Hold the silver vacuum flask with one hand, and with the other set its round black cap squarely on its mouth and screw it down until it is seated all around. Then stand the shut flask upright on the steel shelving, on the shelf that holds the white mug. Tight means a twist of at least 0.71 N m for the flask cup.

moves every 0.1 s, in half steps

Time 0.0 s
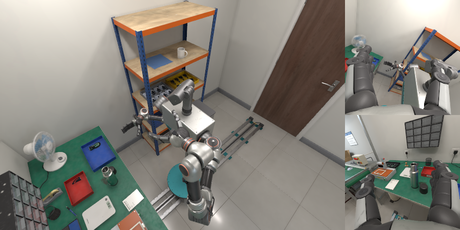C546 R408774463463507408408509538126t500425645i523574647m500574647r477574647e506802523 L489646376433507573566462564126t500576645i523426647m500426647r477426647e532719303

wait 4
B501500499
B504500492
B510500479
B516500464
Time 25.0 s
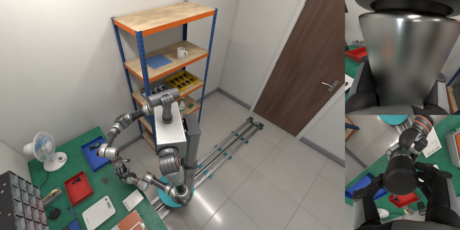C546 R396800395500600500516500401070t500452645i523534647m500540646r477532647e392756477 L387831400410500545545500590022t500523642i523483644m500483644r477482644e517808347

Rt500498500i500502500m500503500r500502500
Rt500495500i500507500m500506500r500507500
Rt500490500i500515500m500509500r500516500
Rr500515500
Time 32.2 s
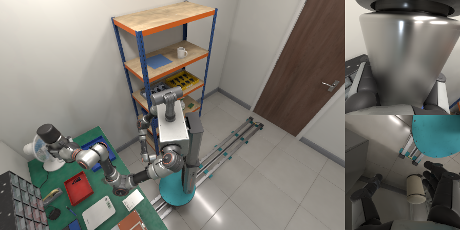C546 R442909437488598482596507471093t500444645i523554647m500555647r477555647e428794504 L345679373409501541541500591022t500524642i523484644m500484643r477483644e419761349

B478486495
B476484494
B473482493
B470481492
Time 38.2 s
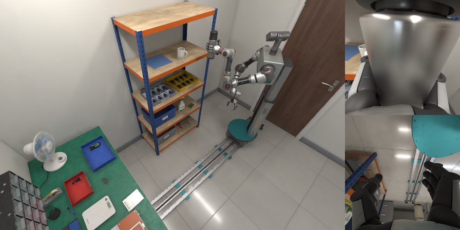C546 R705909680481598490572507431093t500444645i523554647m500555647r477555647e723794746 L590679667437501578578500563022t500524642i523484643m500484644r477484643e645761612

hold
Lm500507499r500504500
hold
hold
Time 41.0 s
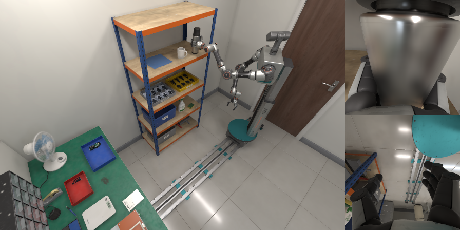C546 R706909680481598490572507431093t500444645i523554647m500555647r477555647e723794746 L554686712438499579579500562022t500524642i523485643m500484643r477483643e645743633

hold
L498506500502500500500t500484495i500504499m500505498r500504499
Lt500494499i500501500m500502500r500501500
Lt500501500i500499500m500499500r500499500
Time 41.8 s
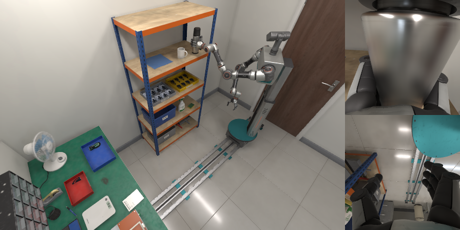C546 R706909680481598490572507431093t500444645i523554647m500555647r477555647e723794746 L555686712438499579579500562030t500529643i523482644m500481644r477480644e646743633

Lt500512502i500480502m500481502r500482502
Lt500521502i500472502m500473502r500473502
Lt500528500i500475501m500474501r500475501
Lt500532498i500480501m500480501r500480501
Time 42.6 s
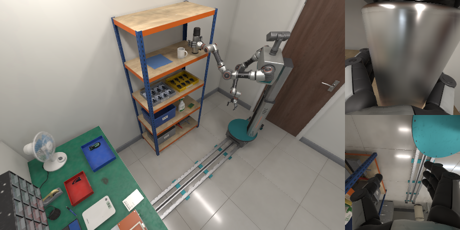C546 R705909680481598490572507431093t500444645i523554647m500555647r477555647e723794746 L554687712438498579579500562111t500567644i523438647m500438647r477438646e646744633

Lr500498500
hold
hold
L500498498
L506496493
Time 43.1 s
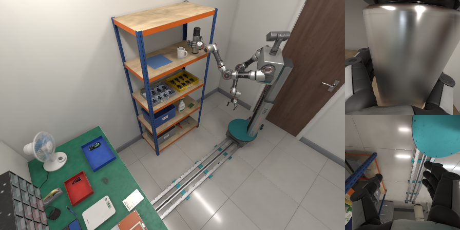C546 R705909680481598490572507431093t500444645i523554647m500555647r477555647e723794746 L554686712438498579579500562112t500566645i523436647m500436647r477436646e646744633

L512496484
L518496477
L521494472
L526496467e497524477
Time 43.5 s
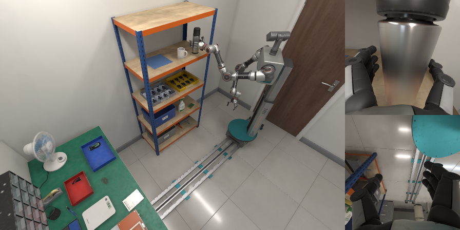C546 R705909680481598490572507431093t500444645i523554647m500555647r477555647e723794746 L559685706438498579579500562113t500566645i523436647m500436647r477436646e646747631

L529500462
L535502455
L541498446
L549498437
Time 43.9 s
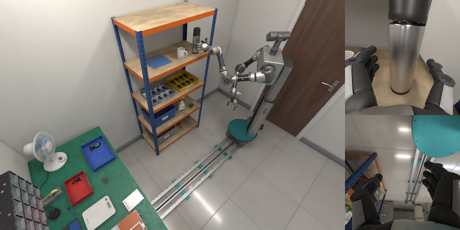C546 R705909680481598490572507431093t500444645i523554647m500555647r477555647e723794746 L567685695438498578579500562113t500566645i523436647m500436647r477436646e646754625

L555500433
L554500434
L547500439
L536500453
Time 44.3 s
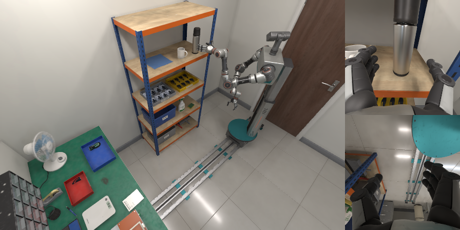C546 R705909680481598490572507431093t500444645i523554647m500555647r477555647e723794746 L578685681438498578578500562113t500566645i523436647m500436647r477436646e647762619

L524500469
L511500486
hold
L500500500
hold
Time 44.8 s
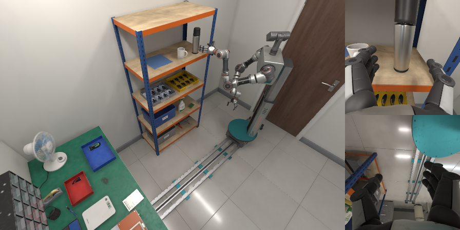C546 R705909680481598490572507431093t500444645i523554647m500555647r477555647e723794746 L580685678438498579579500562113t500566645i523436647m500436647r477436646e648764616

hold
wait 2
L498502501
hold
L498500500
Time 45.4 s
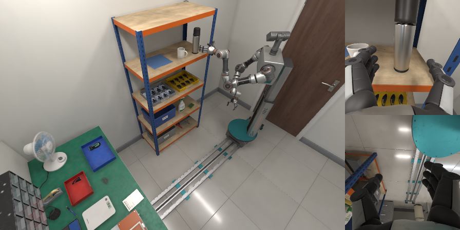C546 R705909680481598490572507431093t500444645i523554647m500555647r477555647e723794746 L580685678438498579579500562113t500566645i523436647m500436647r477436646e648764616

hold
hold
hold
hold
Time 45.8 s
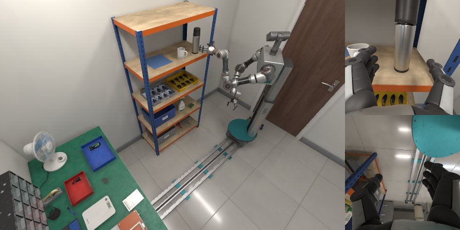C546 R705909680481598490572507431093t500444645i523554647m500555647r477555647e723794746 L580685678438498579579500562113t500566645i523436647m500436647r477436646e648764616

hold
hold
hold
hold
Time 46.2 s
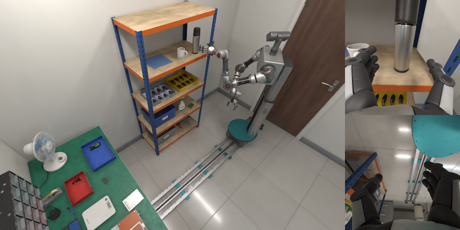C546 R705909680481598490572507431093t500444645i523554647m500555647r477555647e723794746 L580685678438498579579500562113t500566645i523436647m500436647r477436646e648764616

done
